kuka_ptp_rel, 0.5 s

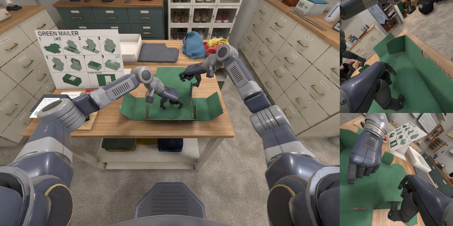R joints 23 67 -52 53 79 -73 -49, 643 -102 68, 5 9 -99, 43 90 10, 24, tips 18 21 105, 16 78 108, 6 44 75, -10 40 66, -21 39 60. L joints 23 70 -82 70 96 -62 -48, 520 -7 12, 1 -2 -100, -5 100 -3, 41, tips 14 -10 117, 15 -88 121, 7 -44 74, -10 -40 66, -21 -39 60. Torso joints 510. Base. Head 0 54. Camera 103 1 542, 59 0 -81, 0 -100 0

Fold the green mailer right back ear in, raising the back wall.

R: PTP_REL {A1 -4.60, A2 -2.15, A3 -2.74, A4 -2.06, A5 -0.88, A6 6.18, A7 1.30}
R: GRIP(29.3)
R: SET_thumb({thumb_x -1.7, thumb_y -3.7, thumb_z 0.8})
L: PTP_REL {A1 0.10, A2 -0.03, A3 -0.03, A4 0.18, A5 -0.07, A6 0.04, A7 0.08}
L: GRIP(45.7)
L: SET_thumb({thumb_x 0.6, thumb_y -1.3, thumb_z 0.6})
SET_base({forward 0.0, left 0.0, turn_left -0.05})
